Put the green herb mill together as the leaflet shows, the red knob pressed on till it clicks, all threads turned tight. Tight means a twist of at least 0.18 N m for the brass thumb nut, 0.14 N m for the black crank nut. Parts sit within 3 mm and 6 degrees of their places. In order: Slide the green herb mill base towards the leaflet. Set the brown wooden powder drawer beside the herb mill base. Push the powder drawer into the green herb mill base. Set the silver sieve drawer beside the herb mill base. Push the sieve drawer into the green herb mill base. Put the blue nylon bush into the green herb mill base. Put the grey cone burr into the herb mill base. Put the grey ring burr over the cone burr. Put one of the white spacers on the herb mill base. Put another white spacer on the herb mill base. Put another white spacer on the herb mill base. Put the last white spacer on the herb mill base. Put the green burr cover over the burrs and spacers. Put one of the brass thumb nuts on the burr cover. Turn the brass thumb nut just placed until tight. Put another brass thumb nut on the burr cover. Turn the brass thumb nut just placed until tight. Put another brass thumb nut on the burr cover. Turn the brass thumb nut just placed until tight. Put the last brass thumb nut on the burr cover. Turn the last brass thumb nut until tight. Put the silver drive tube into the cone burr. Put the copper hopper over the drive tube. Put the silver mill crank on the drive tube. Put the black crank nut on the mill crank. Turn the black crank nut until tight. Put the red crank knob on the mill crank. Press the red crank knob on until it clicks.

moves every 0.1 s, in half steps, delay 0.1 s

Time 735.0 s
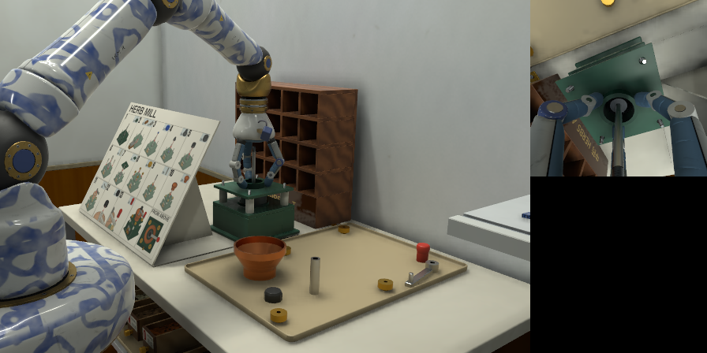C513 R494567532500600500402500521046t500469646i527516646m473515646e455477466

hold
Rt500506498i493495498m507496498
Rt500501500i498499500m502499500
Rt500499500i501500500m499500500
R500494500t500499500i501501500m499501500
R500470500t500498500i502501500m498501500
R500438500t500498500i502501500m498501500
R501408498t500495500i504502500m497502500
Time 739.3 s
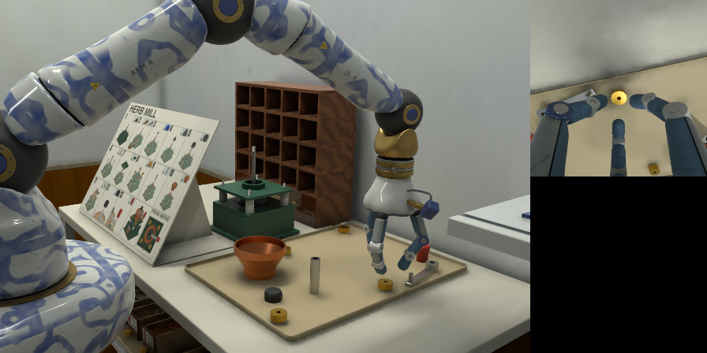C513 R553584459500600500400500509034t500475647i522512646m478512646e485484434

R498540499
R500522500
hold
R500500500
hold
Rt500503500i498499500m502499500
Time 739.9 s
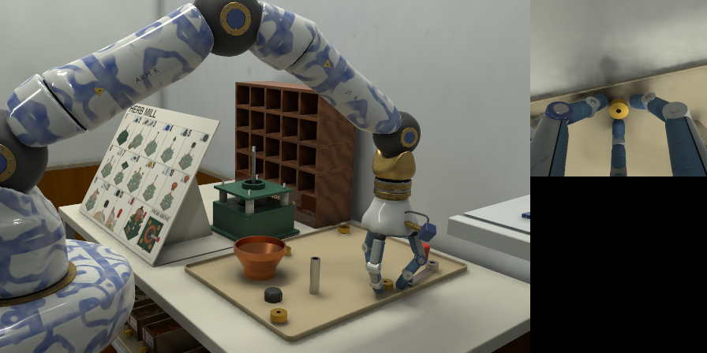C513 R553592459500600500400500509034t500475647i522512646m478512646e487487435

Rt500505500i496498500m504498500
Rt500505500
Rt500504500i496498500m504498500
Rt500501500i499499500m501500500
Rt500514493i483490491m516491491
Rt500520490i476486485m523487486
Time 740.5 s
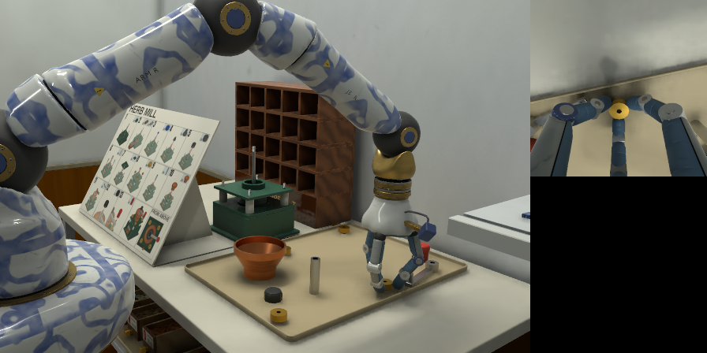C513 R553592459500600500400500509024t500480647i518511647m482510646e487487435

Rt500515493i481489489m518489490
R498496501500498500500t500516492i479488487m519488488
R493476511500496500500t500518490i476487484m521486486
R485454527500492500500i476487485
R466448557500484500500i477487485
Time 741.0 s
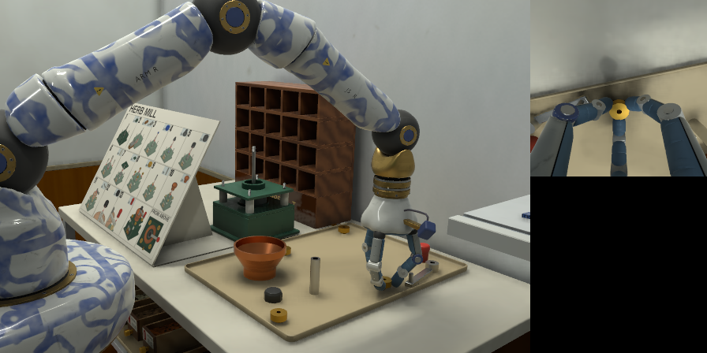C513 R552590460500600500400500508019t500483646i516509645m485509645e486486435

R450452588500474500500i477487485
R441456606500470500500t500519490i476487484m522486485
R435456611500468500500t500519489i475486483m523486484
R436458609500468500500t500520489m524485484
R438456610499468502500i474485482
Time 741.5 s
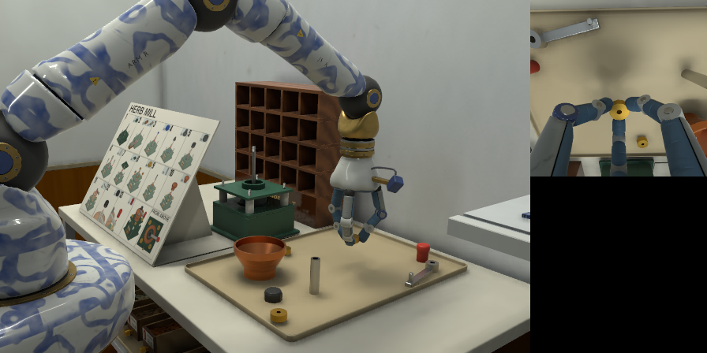C513 R539578482500600500401500486019t500483645i516509645m485509645e477479443

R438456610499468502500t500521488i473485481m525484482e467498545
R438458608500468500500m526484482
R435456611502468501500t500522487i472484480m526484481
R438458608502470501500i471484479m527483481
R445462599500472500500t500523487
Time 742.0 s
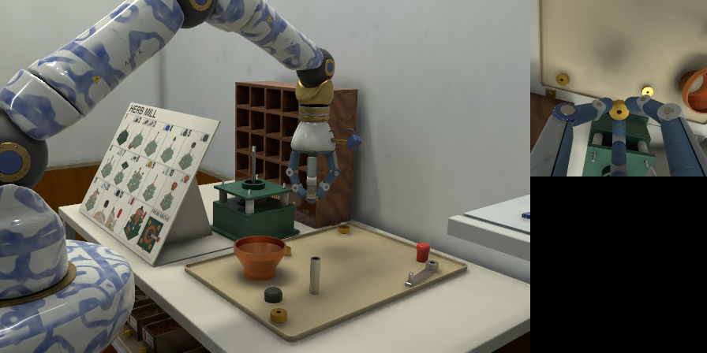C513 R522566510500600500409500458019t500483645i516509645m485509645e469478454

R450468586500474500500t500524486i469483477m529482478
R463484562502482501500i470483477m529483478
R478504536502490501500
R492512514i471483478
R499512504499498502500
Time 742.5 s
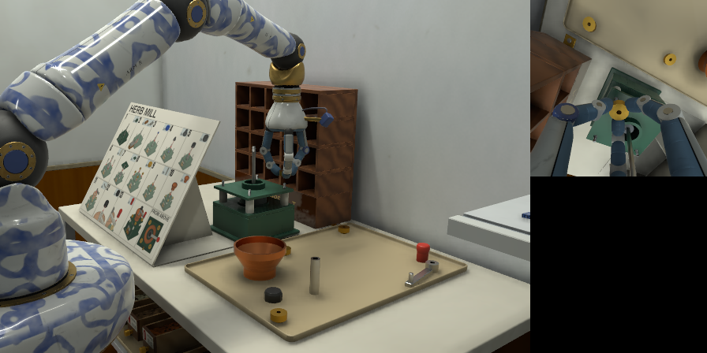C513 R511561529500600500419500442018t500484645i515509645m484508645e466483463

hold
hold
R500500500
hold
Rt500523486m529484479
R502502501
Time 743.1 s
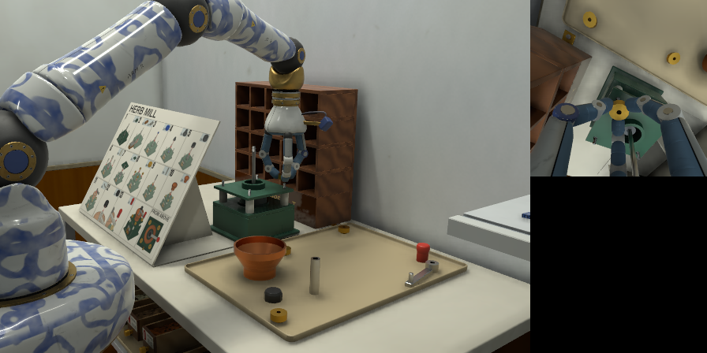C513 R511562530500600500419500441018t500484645i515509645m484508645e466484464

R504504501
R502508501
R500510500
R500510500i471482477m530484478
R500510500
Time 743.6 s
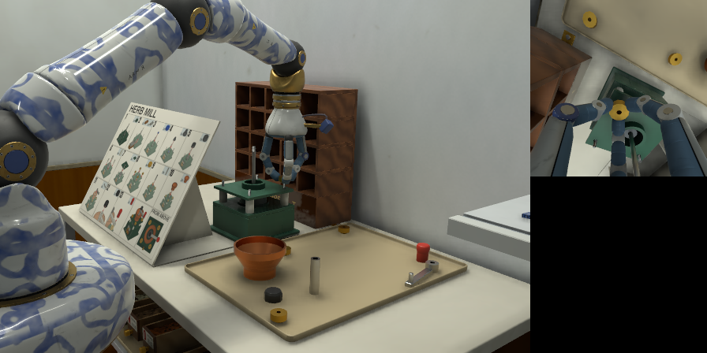C513 R511564530499600500419499441018t500484645i515509645m484509645e466485464

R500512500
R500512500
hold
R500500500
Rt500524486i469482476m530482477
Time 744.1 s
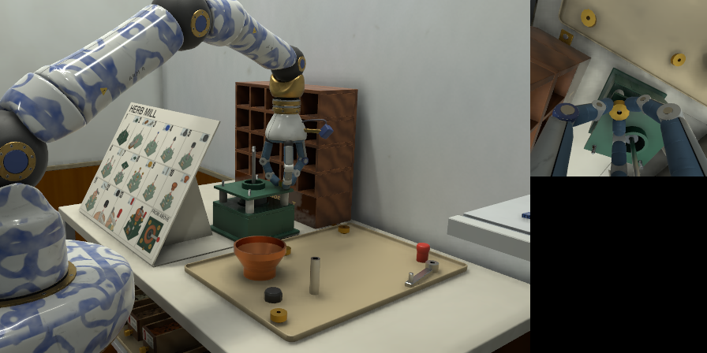C513 R511566530500600500419500441018t500484645i515509645m485510645e467486465

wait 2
R500500500
hold
R500500500500502500500
R500500500501526498500
R500500500501560498500
R500500500501592498500i469483476m529481478
R500500500500610500500
R500500500500620500500
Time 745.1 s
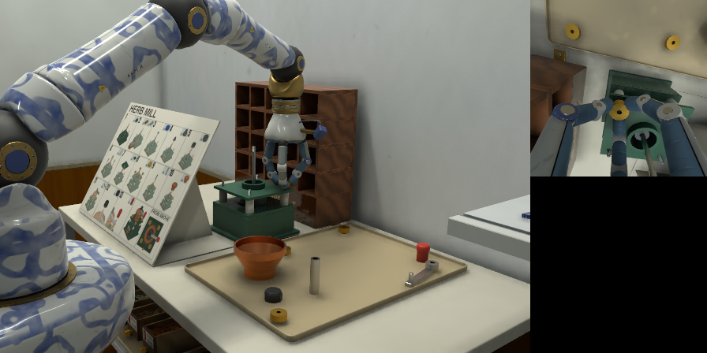C513 R511566530500600500403500475018t500484645i516508645m485509645e465485466

R500500500501622498500
R500500500501622498500t500523487i469484477m528482479
R500500500501622498500
R502500501500624500500
R502500501502624499500
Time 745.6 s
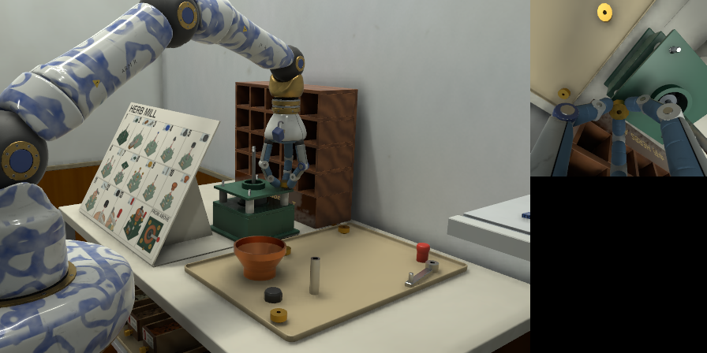C513 R511566530500600500433500574018t500483645i515509645m485509645e461485469

R502500501501622498500
R502500501501624498500i470485478m527483480e478506519
R502500501500624500500
R502500501501624498500
R502500501501622498500t500523487i471486479m526484481
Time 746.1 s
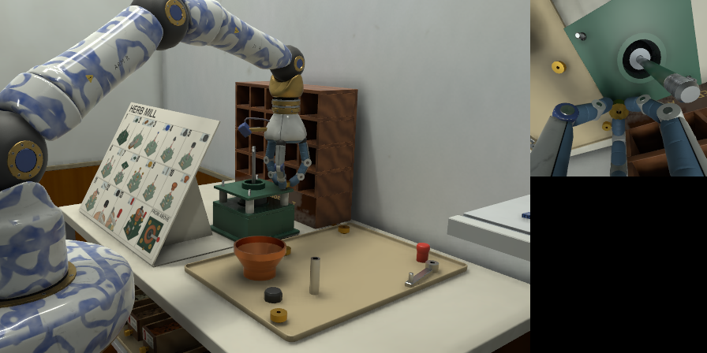C513 R511566530500600500537500593018t500483645i515508645m485508645e457486473

R502500501501622498500
R502500501501622498500
R502500501501624498500
R502498499501624498500
R502498499501620498500
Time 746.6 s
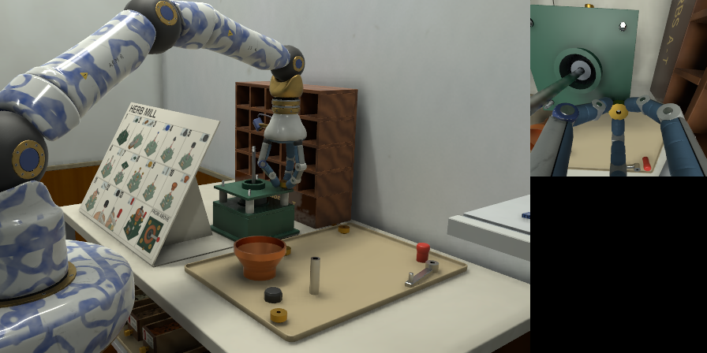C513 R511566530500600500600500509018t500483645i515509645m484508645e453488476

R502500499501582498500
R502500499500536500500i473485480
R502498499500508500500
hold
hold
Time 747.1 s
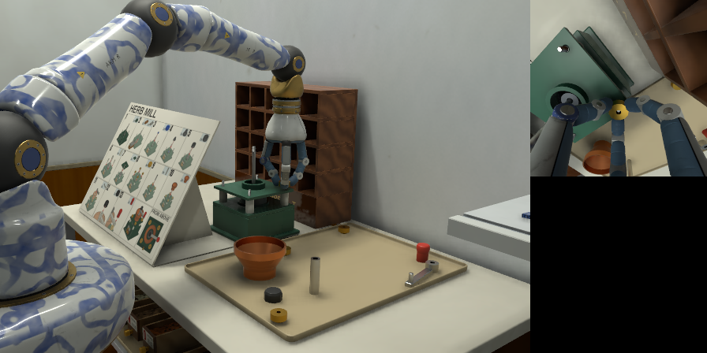C513 R511566530499600500587501451018t500483645i515509645m484508645e451489478

R502498499500494500500t500519489i476487484m524487484
R502498499500484500500t500508496i489494495m511494495
R502498499500462500500t500499500i500500501m500500501
R502496499500438500500i501500500m500501500e505498497
R501494498501412502500t500499499i501501499m499501499
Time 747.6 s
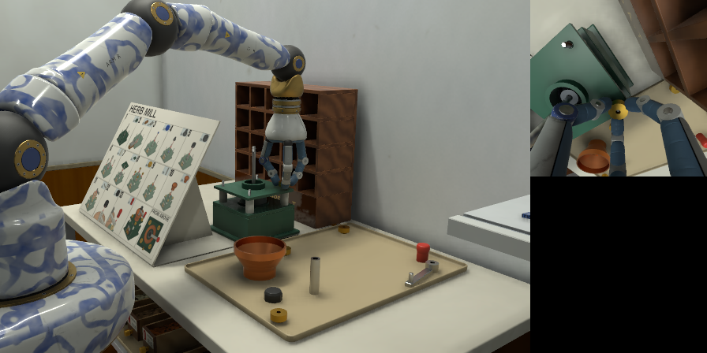C513 R511566530500600500593500462021t500481646i515509646m483508646e452488477

R500494500501394504500t500500499i501501499m500501499
R501490498501386504500
R500492500503384505500t500501500
R500494500503384503500
R502498501504384501500t500499500i501500500m500501500
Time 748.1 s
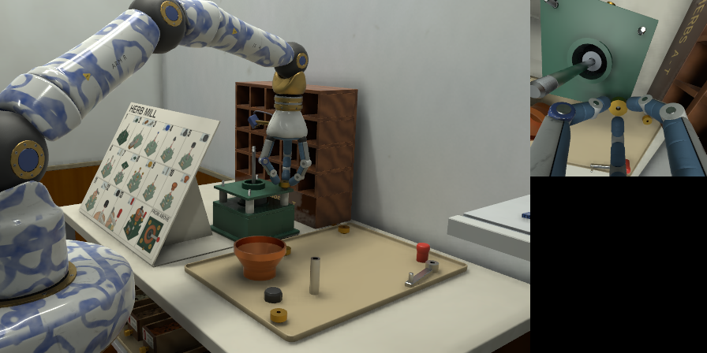C513 R511565530497600500586502551024t500480645i517511645m482509645e456487474

R500498500504384501500t500498501i502500501m499502501
R500500500502384501500t500498501i502501501e510498492
R500500500502384501500t500498501i502501501m498501501
R499500502504382501500m499501501
R500498500504384501500
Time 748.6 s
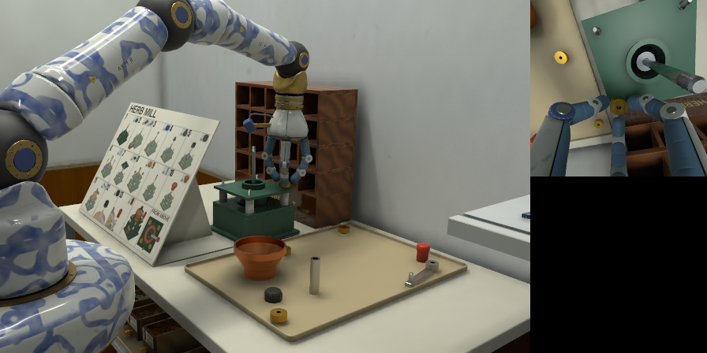C513 R511564530497600500499500600028t500478646i519511646m481511646e460486471

R501498498504384501500
R498500499504384501500
R500500500504384501500
R500502500502384499500
R500506500503384497500
